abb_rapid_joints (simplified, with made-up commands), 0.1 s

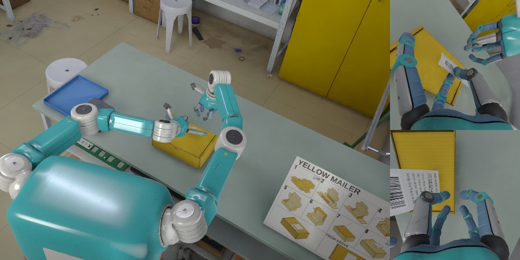R joints 92 35 -64 43 -85 92 -93, 639 -197 958, 4 20 -98, 50 -85 -15, 30, tips 0 -22 123, 22 0 123, 0 22 123, -22 0 123. L joints 91 6 -67 83 -151 84 79, 537 -144 977, 79 -21 -57, 55 -14 82, 0, tips 0 4 123, 86 0 116, 0 -6 123, -91 0 113. Torso joints 366. Base. Camera -482 -346 2072, 67 11 -73, 25 -96 9
T_ROB_R: MoveAbsJ [91.7,35.2,-63.9,43.0,-85.3,91.5,-93.0], v10, fine, tool0;
T_ROB_R: g_MoveTo 30.0;
T_ROB_R: Set_thumb [0.0,-21.7,123.2];
T_ROB_R: Set_index [21.5,0.0,123.2];
T_ROB_R: Set_middle [0.0,21.7,123.2];
T_ROB_R: Set_ring [-21.7,0.0,123.1];
T_ROB_L: MoveAbsJ [90.6,5.7,-66.7,82.6,-150.9,84.0,78.6], v10, fine, tool0;
T_ROB_L: g_MoveTo 0.0;
T_ROB_L: Set_thumb [0.0,4.5,123.1];
T_ROB_L: Set_index [85.9,0.0,115.9];
T_ROB_L: Set_middle [0.0,-5.6,123.2];
T_ROB_L: Set_ring [-91.1,0.0,113.0];
Set_torso [365.7];
Set_base [0.0,0.0,0.0];

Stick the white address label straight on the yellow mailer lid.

T_ROB_R: MoveAbsJ [93.6,31.0,-65.0,36.8,-86.3,92.1,-94.7], v300, fine, tool0;
T_ROB_R: g_MoveTo 29.9;
T_ROB_R: Set_thumb [0.0,-21.2,123.4];
T_ROB_R: Set_index [21.2,0.0,123.3];
T_ROB_R: Set_middle [0.0,21.6,123.5];
T_ROB_R: Set_ring [-22.2,0.0,123.1];
T_ROB_L: MoveAbsJ [90.7,5.7,-67.0,82.5,-150.7,83.8,78.5], v20, fine, tool0;
T_ROB_L: Set_thumb [0.0,0.9,121.4];
T_ROB_L: Set_index [86.5,0.0,115.7];
T_ROB_L: Set_middle [0.0,-0.7,120.5];
T_ROB_L: Set_ring [-91.6,0.0,112.8];
